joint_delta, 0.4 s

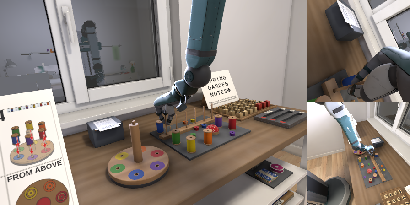R joints -11 84 84 -38 -22, 658 115 76, 29 -17 -94, 87 47 18, 0, tips 15 37 125, 17 55 126, 6 44 72. Torso joints 863. Base. Camera 97 427 323, 87 -42 -26, -45 -89 -9

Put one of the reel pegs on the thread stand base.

R487459536507495500t500501500i500499499m500500500 B500500500
